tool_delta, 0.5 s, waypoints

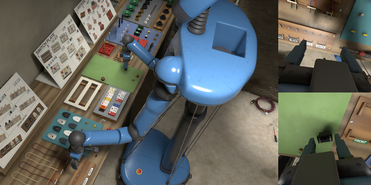R 67 1442 1370, 0 100 0, -7 0 100, 53. L -158 1381 599, 0 100 0, 28 0 96, 94. Base. Camera 1508, 9 79 61, 99 -11 0

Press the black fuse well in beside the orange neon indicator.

R500500521500500500500 L500500500 B500500500
